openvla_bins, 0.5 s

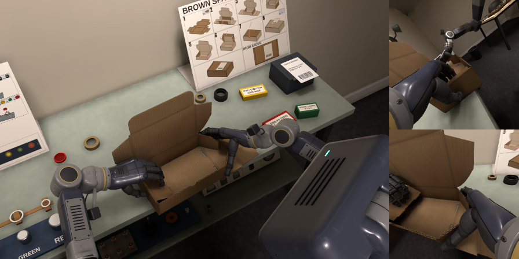R 50 81 1155, -62 73 29, -54 -66 52, 96, tips 13 -28 114, 21 124 111, 4 118 117, -12 118 115, -28 115 95. L -120 163 1064, 46 44 78, -81 56 16, 44, tips 15 -18 124, 21 -77 125, 4 -76 126, -12 -75 121, -27 -74 109. Base. Camera 1758, -2 -65 -76

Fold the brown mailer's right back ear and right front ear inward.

128 128 128 128 128 128 255 128 128 128 128 128 128 128 128 128 128 128 128 128 128 128 129 129 131 119 105 131 71 128 123 127 128 130 128 128 129 127 128 128 128 128 128 128 128 128 128
